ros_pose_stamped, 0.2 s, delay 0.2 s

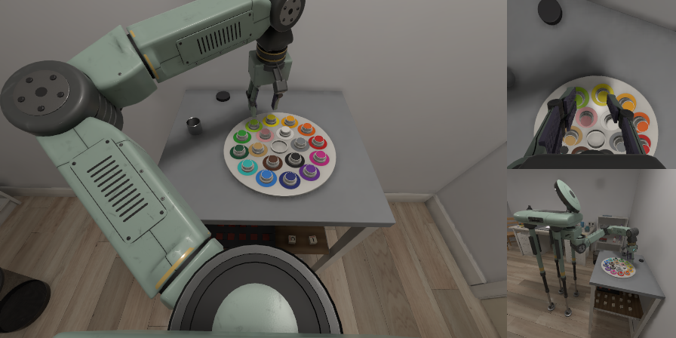R 715 -19 873, 18 6 -98, 30 -95 0, 52. Base. Head 1 53. Camera 230 1 1225, 60 1 -80, 2 -100 0
pose: {position: {x: 0.7150, y: -0.0194, z: 0.8735}, orientation: {x: -0.984, y: -0.150, z: -0.094, w: 0.016}}
gripper: {position: 0.0520}
base: {forward: 0.0000, left: 0.0000, turn_left: 0.000}
head: {pan: 0.016, tilt: 0.925}

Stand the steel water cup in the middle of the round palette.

pose: {position: {x: 0.7023, y: 0.0803, z: 0.8771}, orientation: {x: -0.995, y: -0.086, z: -0.054, w: 0.011}}
base: {forward: 0.0000, left: 0.0001, turn_left: 0.000}
head: {pan: 0.014, tilt: 0.924}
